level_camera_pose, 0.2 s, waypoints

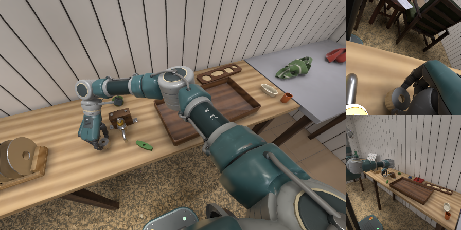R -289 535 272, 0 100 1, -14 1 -99, 21, tips 15 21 124, 15 72 125, 6 43 64, -10 41 57, -22 41 52. Base. Head -21 52. Camera 577, 0 79 61, 100 0 0
R428634318500600501486501401021t500500500i500500500m500500500r500500500l500500500 B500500500 E500500

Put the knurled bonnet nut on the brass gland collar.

R431623320500600500508500400007t502523494i503477494m500501499r499501499l500501499
